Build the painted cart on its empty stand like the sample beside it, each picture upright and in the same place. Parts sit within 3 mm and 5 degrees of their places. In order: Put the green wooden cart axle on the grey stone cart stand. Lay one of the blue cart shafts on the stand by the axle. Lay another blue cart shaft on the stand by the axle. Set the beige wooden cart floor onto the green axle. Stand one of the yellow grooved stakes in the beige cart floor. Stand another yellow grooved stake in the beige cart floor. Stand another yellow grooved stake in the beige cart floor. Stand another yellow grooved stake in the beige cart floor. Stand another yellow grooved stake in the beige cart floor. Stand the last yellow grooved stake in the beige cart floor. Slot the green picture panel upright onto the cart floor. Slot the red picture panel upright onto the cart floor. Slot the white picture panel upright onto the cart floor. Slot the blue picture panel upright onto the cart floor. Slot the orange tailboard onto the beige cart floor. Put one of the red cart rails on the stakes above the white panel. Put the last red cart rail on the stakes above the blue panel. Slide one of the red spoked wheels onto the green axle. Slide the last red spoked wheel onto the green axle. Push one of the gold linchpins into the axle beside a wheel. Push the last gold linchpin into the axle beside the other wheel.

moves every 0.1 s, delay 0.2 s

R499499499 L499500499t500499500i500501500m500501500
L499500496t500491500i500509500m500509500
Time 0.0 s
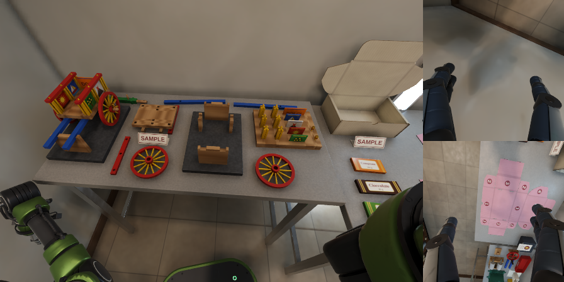C551 R710549282500600500483500599126t500425646i512574647m488574647e630524276 L332695307461588527510533406126t500575645i512426647m488426647e416652253 E490551

Re499500500 L499500491t500488500i500512500m500512500
L499500481t500489500i500511500m500511500
L498500470t500489500i500511500m500511500
L496500462t500489500i500511500m500511500
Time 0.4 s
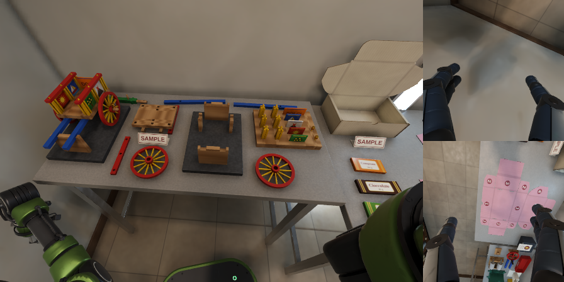C551 R710549282500600500483500599126t500425646i512574647m488574647e631525276 L332695305461588527510533406112t500565646i512436647m488436647e417653252 E490551

R499499498 L496500459t500489500i500511500m500511500
L497500464t500489500i500511500m500511500
L498501473t500489500i500511500m500511500
L498500484t500489500i500511500m500511500
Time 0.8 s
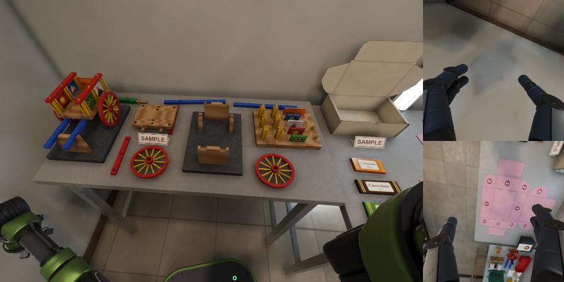C551 R711549282500600500483500599126t500425646i512574647m488574647e631525276 L331695293461588527509533406086t500552646i512449647m488449647e420655247 E490551

L499501492t500489500i500511500m500511500
Lt500489500i500512500m500512500
Lt500488500i500512500m500512500
Lt500488500i500512500m500512500
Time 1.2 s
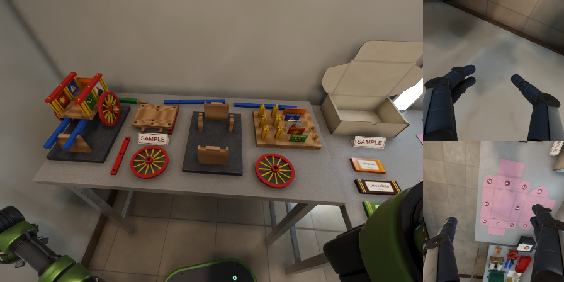C551 R710549282500600500483500599126t500425646i512574647m488574647e631525276 L330696287461588527510533406056t500537646i512464647m488464647e422655244 E490551

Lt500495499i500504499m500504499
Lt500487496i500510497m500510497
Lt500496499i500503499m500503499
L498500499t500490498i500508499m500508499
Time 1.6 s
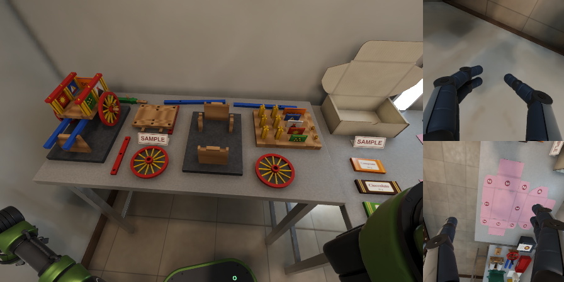C551 R711549282500600500483500599126t500425646i512574647m488574647e631525276 L330696287461588527510533406036t500527645i512474646m488474646e422655244 E490551

Lt500503502i500500502m500500502
Lt500496500i500503500m500503500
Lt500505502i500498501m500498501
hold
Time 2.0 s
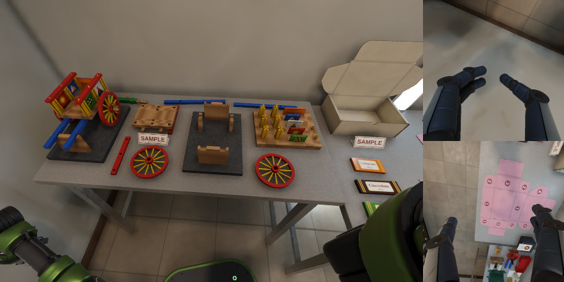C551 R711549282500600500483500599126t500425646i512574647m488574647e631525276 L330696287461588527510533406025t500521645i512479646m488479646e422655244 E490551

Lt500504501
hold
R499497498e497495499 L500498499i500499500m500499500
R499494498e498491499 L500495499
R499490498e499488500 L500491499e500491500
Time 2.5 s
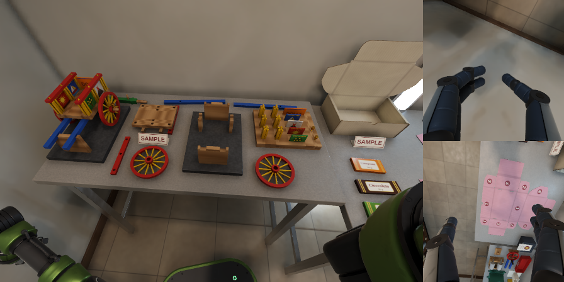C551 R711549282500600500483500599126t500425646i512574647m488574647e631525276 L330696287461588527510533406029t500524646i512478647m488478647e422655244 E490551

R499486499e500487500 L499487499e500487500
R499482499e500483500 L499484499e500483500
R499478499e500479500 L499480500e500479500
R499474499e500476500 L500476500e500476500
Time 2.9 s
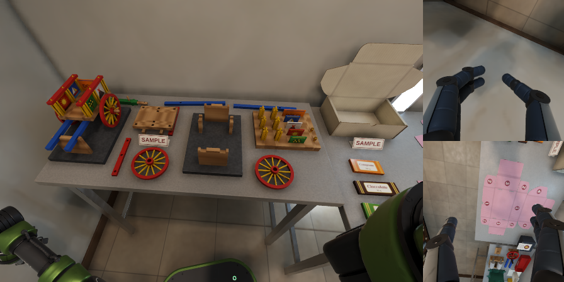C551 R711549282500600500483500599126t500425646i512574647m488574647e630524276 L330695287461588527510533406030t500524646i512477647m488477647e422655244 E490551

R499471499e501477500 L500472500e500474500
R499468498e502478501 L500469499e500473500
R499465498e502477501 L499466499e499473501
R499467498e501475500 L499468499e499473501
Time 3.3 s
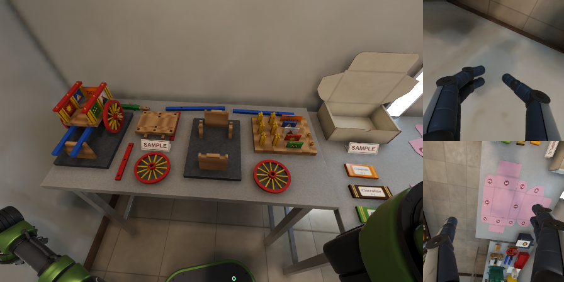C551 R710549282500600500483500599126t500425646i512574647m488574647e630524276 L330695287461588527510533406030t500524646i512477647m488477647e422655244 E490551

R499469499e500473500 L499470499e499473500
R499472499e500473500 L500474499e500473500
R499471499e500472500 L500473499e500473500
R500471499e500472500 L500473499e500473500
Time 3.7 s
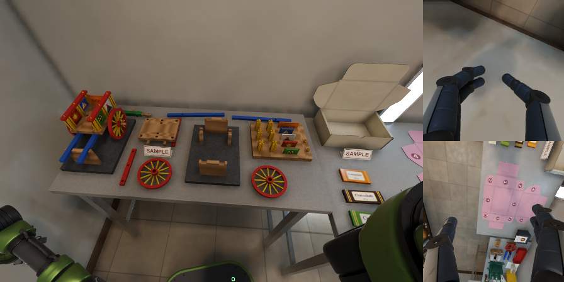C551 R710547282501600500483500599126t500425646i512574647m488574647e631526276 L330694287460588527510533406030t500524646i512477647m488477647e422655244 E490551

R500471499e500472500 L500472499e500473500
R500472499e500473500 L499473499e500473500
R499471498e500473500 L499473499e500473500
R499471498e500473500 L499472499e500473500
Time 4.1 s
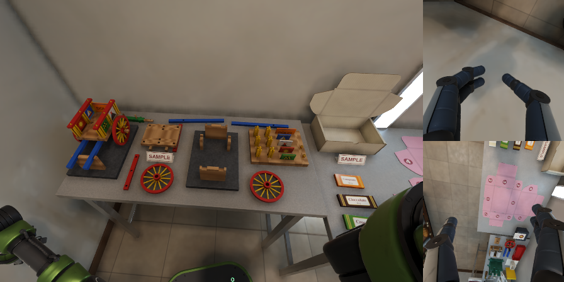C551 R710547282501600500483500599126t500425646i512574647m488574647e631526276 L330694287461588527510533406030t500524646i512477647m488477647e422655244 E490551

R499470498e500472500 L499472499e500473500
R499470499e500472500 L499471499e500473500
R499472499e500472500 L500473499e500473500
R500472499e500473500 L500473499e500473500
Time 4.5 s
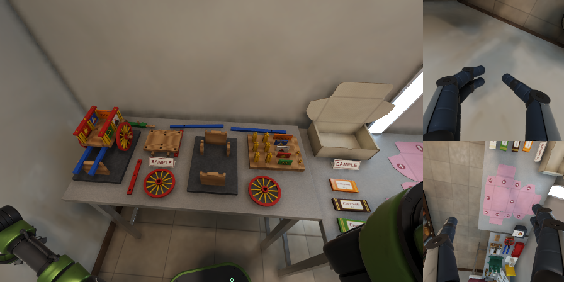C551 R710547282501600500483500599126t500425646i512574647m488574647e631526276 L330694287461588527510533406030t500524646i512477647m488477647e422655244 E490551

R500471498e500473500 L500473499e500473500
R500470498e500473500 L499472499e500473500
R499470498e500472500 L499471499e499473500
R499470499e500472500 L499471499e499473500
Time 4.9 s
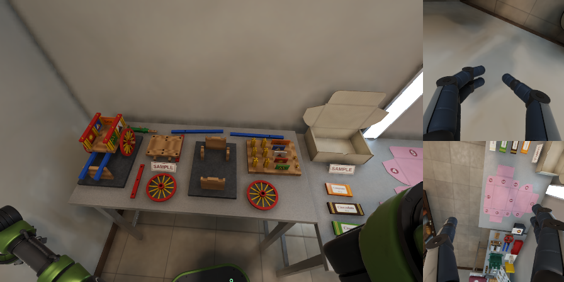C551 R710548282501600500483500599126t500425646i512574647m488574647e631526276 L330694287461588527510533406030t500524646i512477647m488477647e422655244 E490551

R499470499e500472500 L499472499e500473500
R499470499e500472500 L499472499e500473500
R499471498e500472500 L499473499e500473500
R499472498e500473500 L500473499e500473500
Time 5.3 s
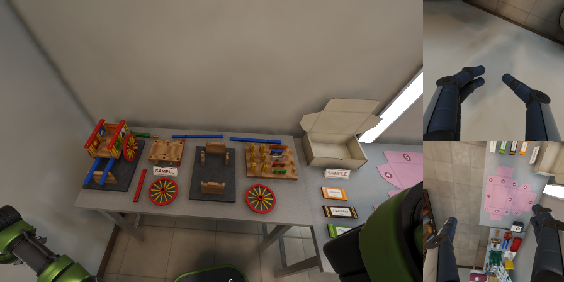C551 R710547282501600500483500599126t500425646i512574647m488574647e631526276 L330694287461588527510533406030t500524646i512477647m488477647e422655244 E490551

R500471498e500473500 L500473499e500473500
R500472499e500473500 L500473499e500473500
R499471499e500472500 L499473499e500473500
R499471499e500472500 L499472499e499473500
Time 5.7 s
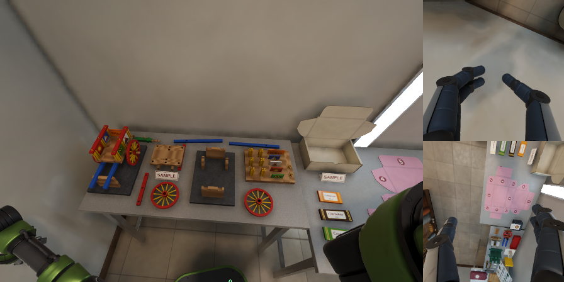C551 R710547282501600500483500599126t500425646i512574647m488574647e631526276 L330694287461588527510533406030t500524646i512477647m488477647e422655244 E490551

R499471498e500472500 L499472499e500473500
R499470498e500472500 L499471499e500473500
R499471498e500473500 L499473499e500473500
R499471498e500472500 L499473499e500473500
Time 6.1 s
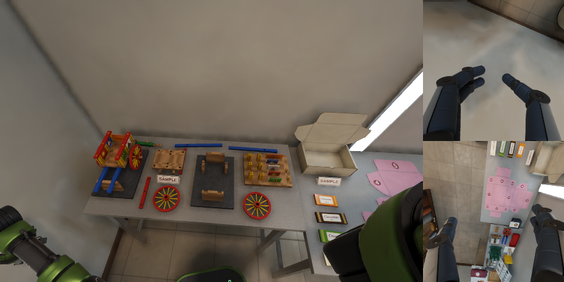C551 R710548282501600500483500599126t500425646i512574647m488574647e631524276 L330694287461588527510533406030t500524646i512477647m488477647e422654244 E490551

R499473498e500472500 L499474499e500473500
R499475498e499471500 L499476499e500473500
R499478499e498469499 L499479499e501474500
R499481499e498474499 L499483499e501480500
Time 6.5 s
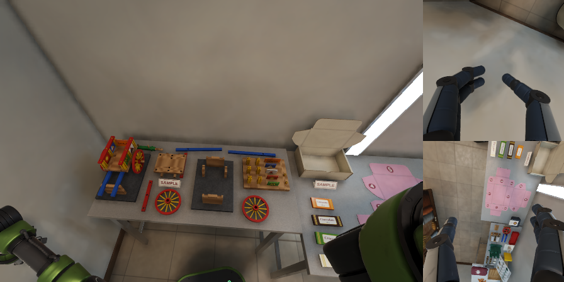C551 R710548282501600500483500599126t500425646i512574647m488574647e631526276 L330694287461588527510533406030t500524646i512477647m488477647e422655244 E490551

R499486498e499482500 L499487499e501486500
R498490498e500491500 L499491499e500492500
R498494498e500496500 Le500496500
Re500498500
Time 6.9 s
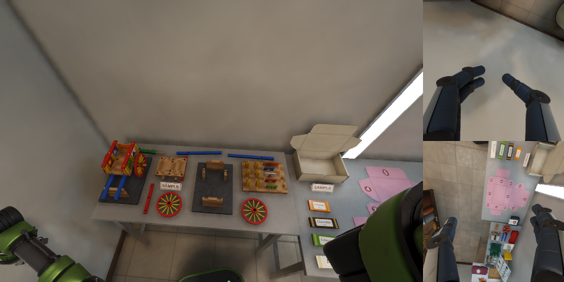C551 R711549282500600500483500599126t500425646i512574647m488574647e630524276 L330696287461588527510533406030t500524646i512477647m488477647e422655244 E490551

hold
hold
hold
hold
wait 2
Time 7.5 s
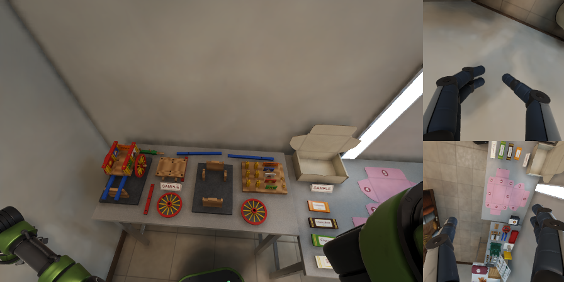C551 R710549282500600500483500599126t500425646i512574647m488574647e630524276 L330696287461588527510533406030t500524646i512477647m488477647e422655244 E490551

hold
L504499503503496502500
L510498508508492505500
L520496518515484510500
L528494527521476513500
L534493534526470514500
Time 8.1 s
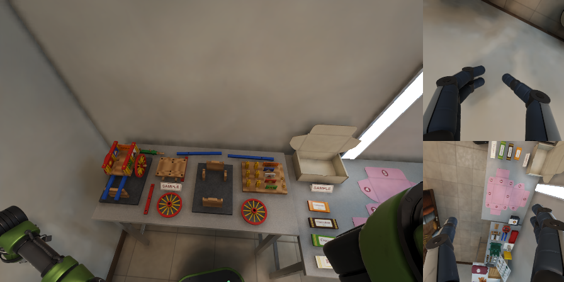C551 R710549282500600500483500599126t500425646i512574647m488574647e630524276 L332695289456585529514539409030t500524646i512477647m488477647e424656243 E490551

L537492537529467512500
L538492538531466508500
L537492539531465505500
R497498498 L536492539531464501500
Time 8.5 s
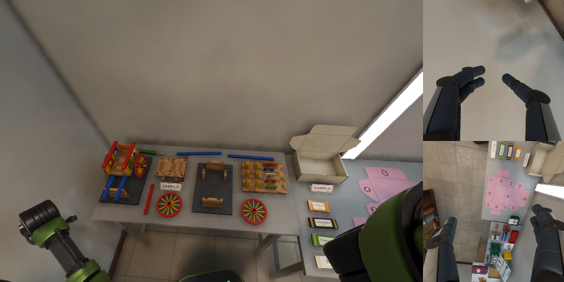C551 R710549282500600500483500599126t500425646i512574647m488574647e630524276 L343692302432566532534567434030t500524646i512477647m488477647e435657237 E490551

L534492538531464497500
L533491537531464494500
L532491536531464491500
L531491535529464488500
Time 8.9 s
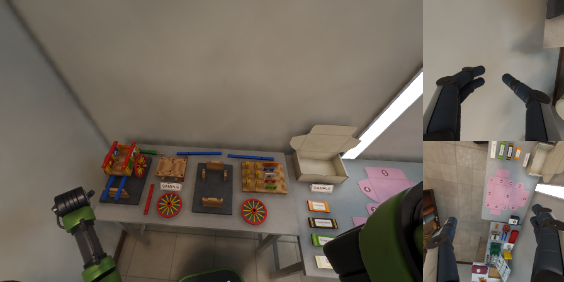C551 R710549282500600500483500599126t500425646i512574647m488574647e630524276 L356689315419555521552584483030t500524646i512477647m488477647e438658235 E490551

L530491533528464485500
L528491532526465483500
L527491531525464482500
L526491530524464480500
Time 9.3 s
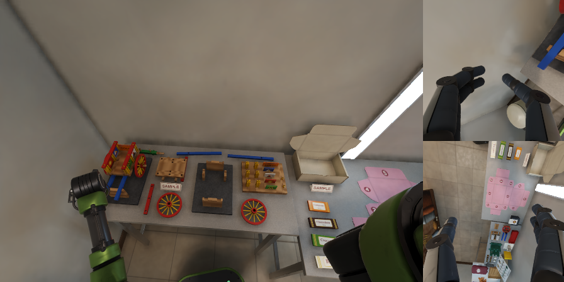C551 R710549282500600500483500599126t500425646i512574647m488574647e630524276 L368686328421562505559572537030t500524646i512477647m488477647e435657241 E490551

L525491529522464478500
L524491528521465476500
L523491527520465475500
L522492527518465473500
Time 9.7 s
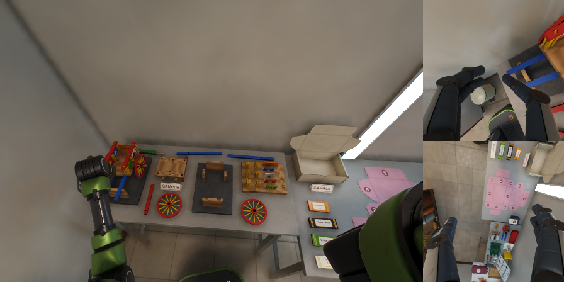C551 R710549282500600500483500599126t500425646i512574647m488574647e630524276 L378683339440579493547542577030t500524646i512477647m488477647e432656250 E490551

L522492526516465472500
L521492525514466472500
L519493523513469473500
L515494518510475478500
